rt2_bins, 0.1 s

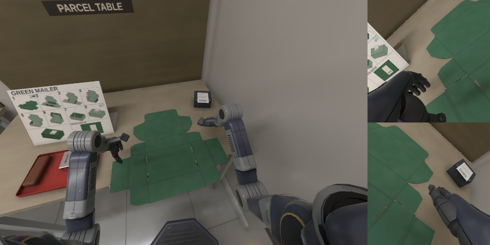R 520 -192 893, -17 -2 -98, 97 15 -18, 30, tips 55 104 74, 27 143 97, 5 153 103, -18 145 97, -40 123 85. L 449 260 892, -18 -2 -98, -97 -16 18, 63, tips 26 -12 125, 22 -92 125, 4 -89 126, -12 -87 122, -28 -88 109. Base. Head -6 47. Camera 112 -9 1448, 68 -8 -73, -11 -99 0

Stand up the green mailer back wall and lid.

0 128 128 128 128 128 128 173 128 128 128 128 128 128 128 128 128 128 128 128 128 128 128 128 128 128 128 128 128 127 133 109 115 129 118 121 128 112 122 127 114 123 125 119 123 128 128 128 128 128
